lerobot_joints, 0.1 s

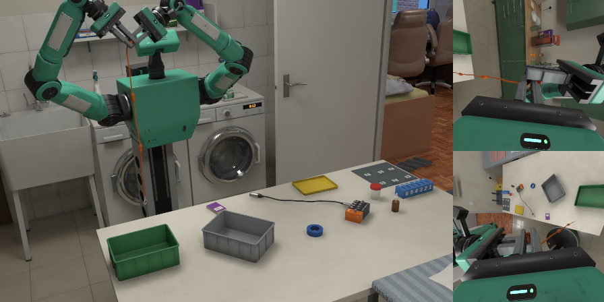R joints 132 44 -72 70 -51 104 -134, 520 -254 721, 23 60 -76, 19 -80 -58, 10. L joints 119 -3 -56 67 104 -68 75, 496 -247 715, 16 -86 -49, -25 -51 82, 9. Torso joints 639. Camera 2013 -737 953, -81 44 -38, 50 87 -5
{"right_j1.pos": 132.0, "right_j2.pos": 43.8, "right_j3.pos": -72.5, "right_j4.pos": 70.3, "right_j5.pos": -50.6, "right_j6.pos": 104.3, "right_j7.pos": -134.0, "right_grip.pos": 9, "left_j1.pos": 119.0, "left_j2.pos": -2.6, "left_j3.pos": -55.8, "left_j4.pos": 66.7, "left_j5.pos": 103.6, "left_j6.pos": -68.1, "left_j7.pos": 74.6, "left_grip.pos": 9, "t1.pos": 639.4}

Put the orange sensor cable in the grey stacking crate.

{"right_j1.pos": 132.0, "right_j2.pos": 43.8, "right_j3.pos": -72.5, "right_j4.pos": 70.3, "right_j5.pos": -50.6, "right_j6.pos": 104.3, "right_j7.pos": -134.0, "right_grip.pos": 0, "left_j1.pos": 119.0, "left_j2.pos": -2.6, "left_j3.pos": -55.8, "left_j4.pos": 66.7, "left_j5.pos": 103.6, "left_j6.pos": -68.1, "left_j7.pos": 74.7, "left_grip.pos": 0, "t1.pos": 639.4}
